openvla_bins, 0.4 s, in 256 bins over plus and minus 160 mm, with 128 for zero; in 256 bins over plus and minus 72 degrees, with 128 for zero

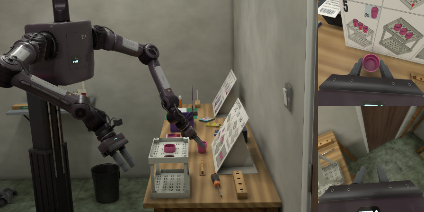R -111 217 1565, 59 79 -14, -50 23 -84, 34. L 223 198 2278, 68 69 23, 10 23 -97, 48. Base. Camera 787, -5 -97 -23

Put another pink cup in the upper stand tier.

128 128 128 128 128 128 80 122 101 107 128 133 129 104 128 128 128
